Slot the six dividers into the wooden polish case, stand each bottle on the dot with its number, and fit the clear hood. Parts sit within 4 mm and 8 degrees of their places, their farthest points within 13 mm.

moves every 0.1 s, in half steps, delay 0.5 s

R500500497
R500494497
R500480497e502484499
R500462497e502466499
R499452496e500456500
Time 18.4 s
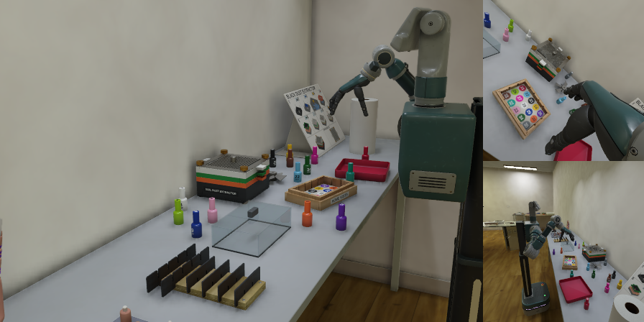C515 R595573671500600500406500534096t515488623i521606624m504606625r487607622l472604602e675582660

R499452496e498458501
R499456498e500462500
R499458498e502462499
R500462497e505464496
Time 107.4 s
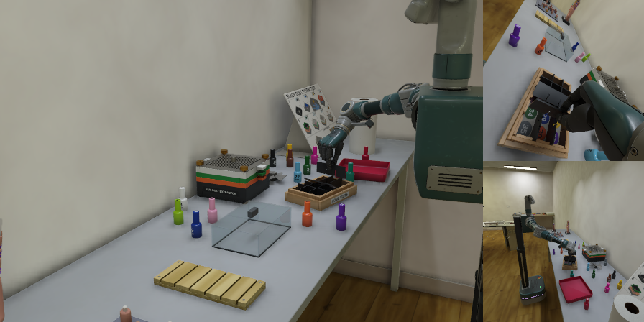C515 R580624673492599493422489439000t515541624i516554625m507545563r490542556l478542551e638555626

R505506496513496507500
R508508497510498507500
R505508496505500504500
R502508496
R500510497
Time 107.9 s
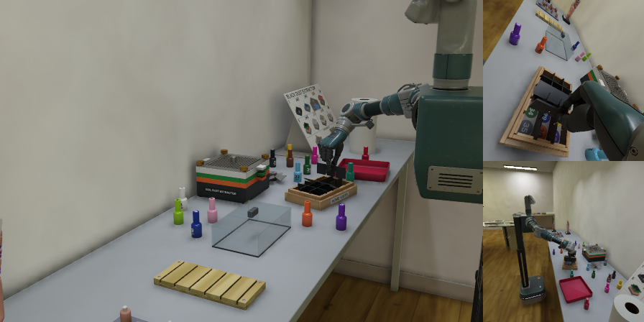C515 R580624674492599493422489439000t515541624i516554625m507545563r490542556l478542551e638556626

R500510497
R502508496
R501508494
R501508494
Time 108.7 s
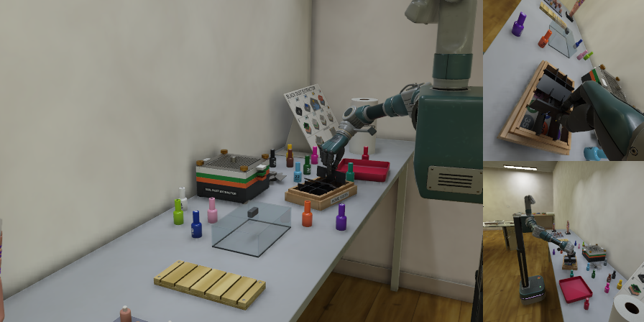C515 R581629674488599500423490437000t515541624i516554625m507545563r490542556l478542551e641555625

R498506497495500494500
hold
R502498496
hold
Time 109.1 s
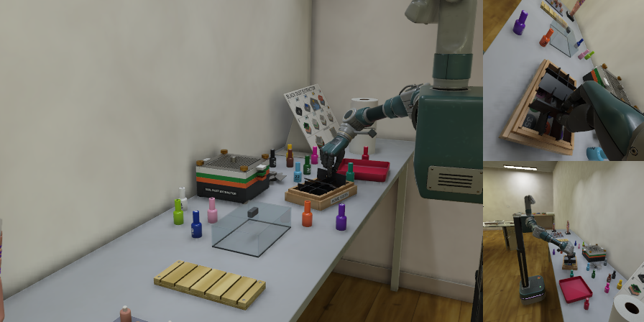C515 R581631674489599499423491437000t515541624i516554625m507545563r490542556l478542551e639557626

hold
hold
hold
R501496494
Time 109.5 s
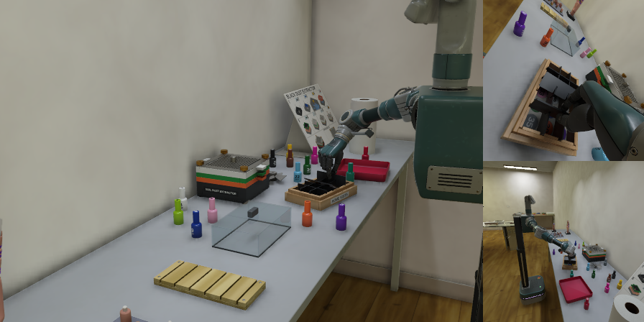C515 R580632674493600496423492437000t515541624i516554625m507545563r490542556l478542551e636558626

R501496492
hold
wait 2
R499504496
R500510497
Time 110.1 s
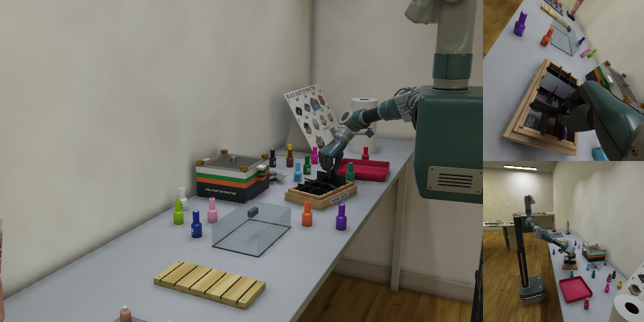C515 R580632674493600496423492437000t515541624i516554625m507545563r490542556l478542551e636558626

R500514497
R502514496
R501514494
R501512494
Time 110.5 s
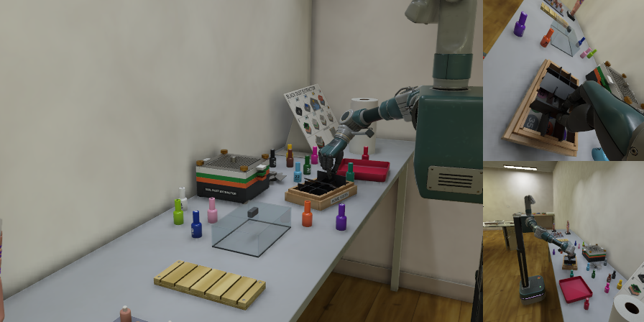C515 R581632673493600496423492437000t515541624i516554625m507545563r490542556l478542551e636558626

R501508494
R501506494
hold
hold
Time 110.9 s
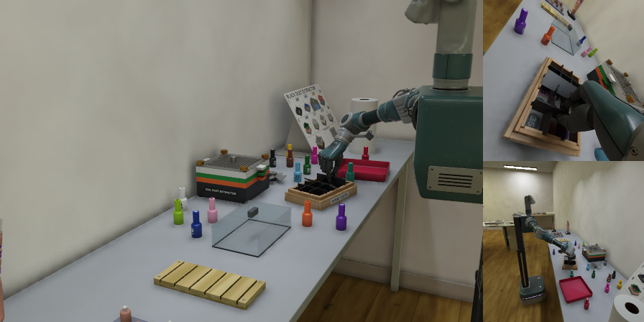C515 R580635674493600496423492437000t515541624i516554625m507545563r490542556l478542551e635559626

Rt501507498i501491497
R499498496t500502499i500497499
Rt500499500i500501500
R502498496t500499500i500502500
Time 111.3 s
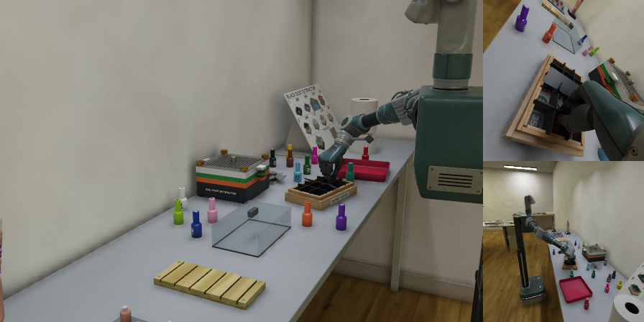C515 R580638674492600496423491437000t515541624i516554625m507545563r490542556l478542551e634561626

R502496496t500499500i500502500
Rt501498500i500503500
R502492496t500494500i499506500m500499502r500499501l500499501
R502484496t501488500i499511500m500501504r500497503l500500503
R501470494t500484500i499515500m500500505r500498506l500499503
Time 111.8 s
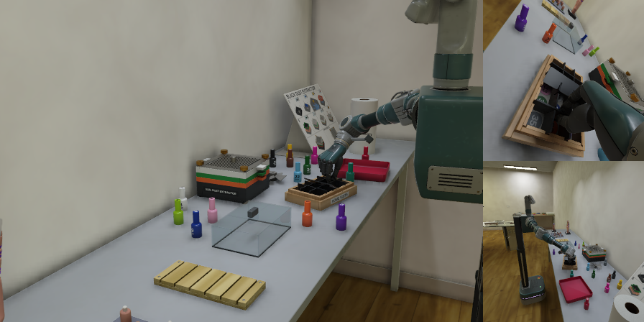C515 R580638674493600496423492437000t515539624i516555625m507545563r490542556l478542551e634561626

R501456494m500497505l501498506
R498448491m500498505
R493448485m499499505r500500502l500500503
R481464472m499501504r500500502l500500502
R468480461r500500502
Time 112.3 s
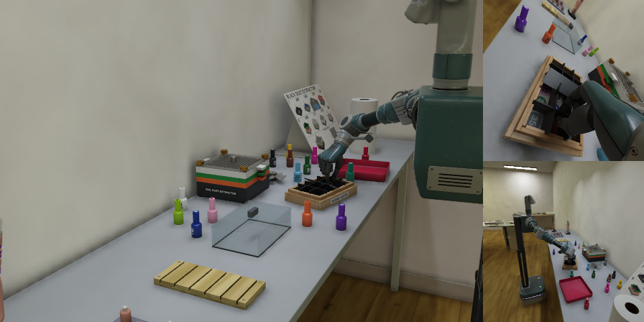C515 R580636674493600496423492437009t515531624i516563625m507545566r490540558l478541553e635559626

R462494454498500501500r500500502
R461502452r500500502l501500501
R467508460
R477510470
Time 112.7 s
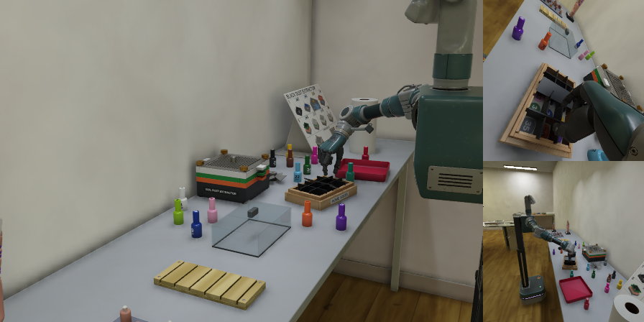C515 R580627673493600496423492437022t515521624i515573625m507543571r490540562l479539558e639556626

R488506481
hold
hold
hold
